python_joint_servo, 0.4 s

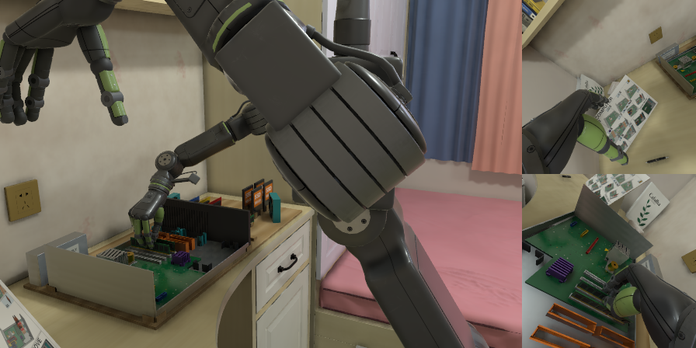R joints 73 35 -103 60 135 -45 -78, 550 -163 51, -1 7 -100, 22 97 7, 0, tips 14 41 123, 24 54 126, 7 55 125, -10 43 56, -22 42 51. L joints 88 104 -40 120 104 -96 21, 285 429 474, 0 -2 -100, -100 0 0, 96, tips 15 12 123, 21 -106 124, 4 -106 125, -13 -107 122, -28 -104 102. Torso joints 457. Base. Camera -54 852 531, 27 -93 -25, -96 -28 -1
right.servo_j([1.275, 0.604, -1.800, 1.044, 2.357, -0.794, -1.365])
right.gripper.move(0.000)
right.move_thumb(0.014, 0.041, 0.123)
right.move_index(0.024, 0.054, 0.126)
right.move_middle(0.007, 0.055, 0.125)
right.move_ring(-0.010, 0.043, 0.056)
right.move_little(-0.022, 0.042, 0.051)
left.servo_j([1.537, 1.818, -0.691, 2.093, 1.822, -1.670, 0.371])
left.gripper.move(0.096)
left.move_thumb(0.015, 0.012, 0.123)
left.move_index(0.021, -0.106, 0.124)
left.move_middle(0.004, -0.106, 0.125)
left.move_ring(-0.013, -0.107, 0.122)
left.move_little(-0.028, -0.104, 0.102)
torso.move(0.457)
base.move(0.000, 0.000, 0.000)

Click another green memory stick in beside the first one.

right.servo_j([1.282, 0.603, -1.803, 1.050, 2.356, -0.794, -1.358])
right.gripper.move(0.004)
right.move_thumb(0.014, 0.039, 0.123)
right.move_index(0.024, 0.057, 0.126)
right.move_middle(0.006, 0.058, 0.125)
right.move_little(-0.021, 0.042, 0.051)
left.servo_j([1.537, 1.817, -0.692, 2.093, 1.821, -1.669, 0.371])
